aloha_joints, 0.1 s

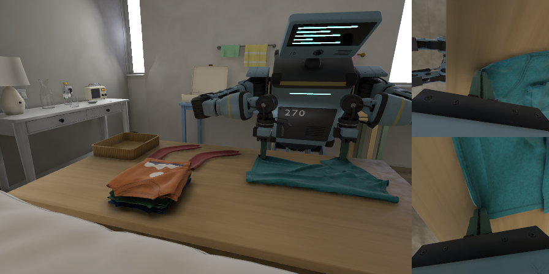R joints 105 44 -76 123 79 -98 -10, 427 -173 27, 0 -1 -100, 100 -4 0, 3. L joints 107 38 -81 135 80 -98 4, 354 129 29, 0 0 -100, 100 -2 0, 3. Torso joints 299. Base. Camera 1346 -122 354, -92 -29 -27, -31 95 0
[1.875, 0.666, -1.413, 2.358, 1.390, -1.719, 0.071, 0.03, 1.841, 0.768, -1.327, 2.153, 1.386, -1.715, -0.183, 0.03, 0.299, 0.000, 0.000, 0.000]

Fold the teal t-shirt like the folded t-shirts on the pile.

[1.876, 0.668, -1.411, 2.364, 1.394, -1.721, 0.073, 0.04, 1.838, 0.788, -1.324, 2.165, 1.388, -1.714, -0.197, 0.04, 0.299, 0.000, 0.000, 0.000]
